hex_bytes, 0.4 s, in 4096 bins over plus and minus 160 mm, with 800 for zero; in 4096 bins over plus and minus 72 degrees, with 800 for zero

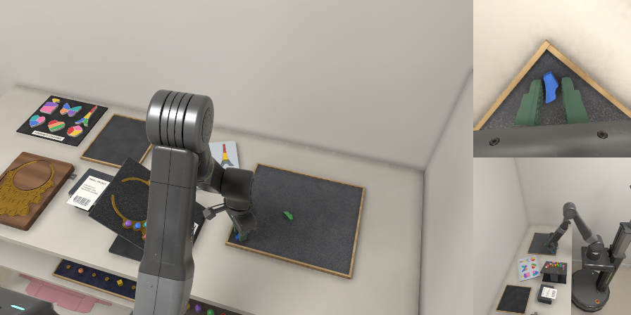R -6 1059 689, 0 100 0, -46 0 89, 21. Base. Camera 1084, -1 73 68, 100 2 0

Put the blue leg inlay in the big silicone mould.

7FC80479980580480EEA9800800800
